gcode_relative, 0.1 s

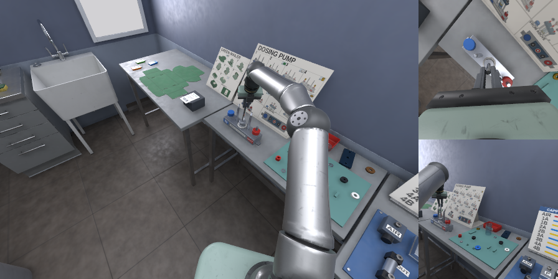R 778 161 186, 27 6 -96, 21 -98 0, 11. Base. Camera 9 169 729, 65 17 -74, 25 -97 0

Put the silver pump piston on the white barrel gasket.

G91 G1 X0.6 Y-0.8 Z-3.0 A0.0 B0.0 C0.0 S8.0
